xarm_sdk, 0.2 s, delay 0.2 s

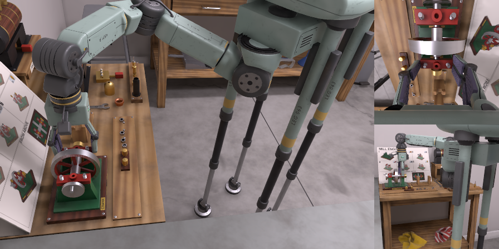R 750 -118 104, 0 0 -100, 84 -54 0, 72. Base. Camera 955 425 666, -56 -51 -65, -73 68 9
arm.set_servo_cartesian([750.3, -117.7, 104.4, -179.9, 0.1, 57.1])
arm.set_gripper_position(508)
base.move(0.0, 0.0, 0.0)

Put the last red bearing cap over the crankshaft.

arm.set_servo_cartesian([750.2, -117.6, 104.4, -179.9, 0.1, 56.6])
arm.set_gripper_position(453)
base.move(0.0, -0.2, 0.0)
